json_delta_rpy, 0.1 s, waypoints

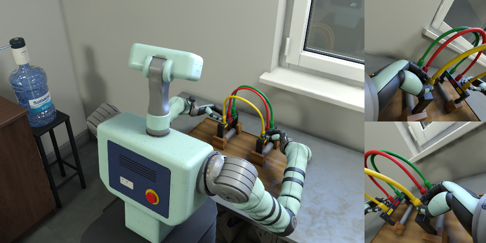R 583 -106 145, -1 96 -29, 100 -1 -8, 8, tips 15 29 104, 18 49 106, 4 50 105. L 585 99 150, -4 -95 -31, -100 1 9, 11, tips 13 -28 104, 17 -52 106, 3 -52 105. Base. Camera -595 -571 1092, 65 49 -58, 58 -81 -3

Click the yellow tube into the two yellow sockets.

{"right": {"position": {"x": -0.6, "y": 1.8, "z": 6.8}, "rotation": {"roll": -0.6, "pitch": -0.4, "yaw": 0.1}, "grip": 0.00, "thumb": {"thumb_x": 2.4, "thumb_y": 32.5, "thumb_z": -17.6}, "index": {"index_x": -2.5, "index_y": -25.0, "index_z": -13.0}, "middle": {"middle_x": 0.2, "middle_y": -9.4, "middle_z": -5.0}}, "left": {"position": {"x": -1.3, "y": 0.2, "z": 1.5}, "rotation": {"roll": 0.2, "pitch": -0.3, "yaw": 0.0}, "grip": 0.00, "thumb": {"thumb_x": 6.2, "thumb_y": -28.6, "thumb_z": -14.9}, "index": {"index_x": 0.0, "index_y": 21.1, "index_z": -9.8}, "middle": {"middle_x": 0.8, "middle_y": 9.9, "middle_z": -3.7}}, "base": {"forward": 1.1, "left": 0.1, "turn_left": 0.1}}
